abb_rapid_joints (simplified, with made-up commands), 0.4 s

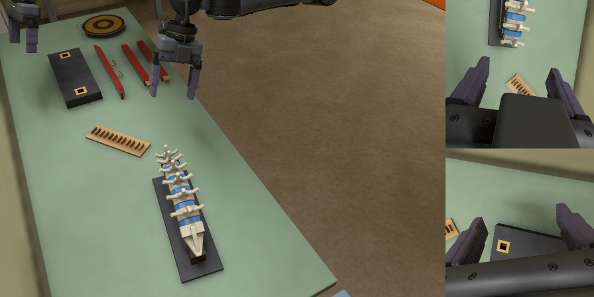R joints -32 11 27 124 -60 -57 -121, 301 -362 215, 41 0 -91, -16 -98 -7, 94. L joints -28 28 -11 138 -26 -80 106, 316 222 277, 43 5 -90, 71 -63 31, 80. Torso joints 788. Base. Camera 849 683 809, -59 -36 -72, -52 85 0
T_ROB_R: MoveAbsJ [-32.3,11.2,26.7,124.2,-59.8,-57.1,-121.4], v10, fine, tool0;
T_ROB_R: g_MoveTo 94.0;
T_ROB_L: MoveAbsJ [-27.8,28.2,-11.4,137.7,-26.2,-80.0,105.8], v10, fine, tool0;
T_ROB_L: g_MoveTo 79.7;
Set_torso [787.8];
Set_base [0.0,0.0,0.0];

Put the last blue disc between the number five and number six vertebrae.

T_ROB_R: MoveAbsJ [-32.3,11.1,26.7,124.2,-59.6,-57.2,-121.5], v10, fine, tool0;
T_ROB_L: MoveAbsJ [-28.9,27.9,-9.5,139.4,-30.2,-79.8,108.9], v30, fine, tool0;
Set_base [0.1,0.0,0.0];
